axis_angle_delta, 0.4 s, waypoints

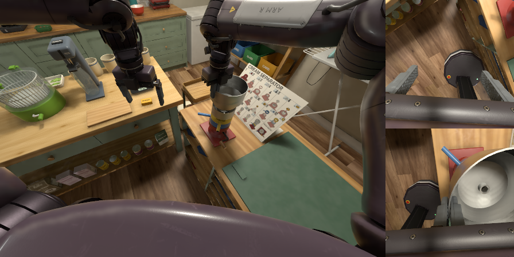R 578 -27 329, 0 0 -100, 57 -82 0, 3. L 462 223 373, 0 0 -100, 0 -100 0, 110. Base. Camera 130 10 691, 58 7 -81, 12 -99 0

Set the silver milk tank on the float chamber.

right position: 0.0 0.0 -1.4; rotation: -0.79 -0.61 0.00 0.5; gripper: 0.0
left position: 0.0 0.0 0.0; rotation: 0.51 -0.83 0.24 0.1
base: 0.0 0.0 0.0
